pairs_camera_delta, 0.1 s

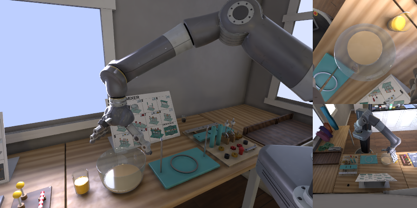R -138 166 658, -1 95 32, -91 -14 40, 152, tips 0 -119 156, 30 118 160, 0 118 160, -30 118 160. Base. Camera 1342, 1 -95 -32

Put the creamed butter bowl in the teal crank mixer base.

position x=+0 y=+5 z=+2 thumb thumb_x=+0 thumb_y=+0 thumb_z=+0 index index_x=+0 index_y=+1 index_z=-1 middle middle_x=+0 middle_y=+1 middle_z=-1 ring ring_x=+0 ring_y=+1 ring_z=-1 | base forward=+0 left=+0 turn_left=+0.0
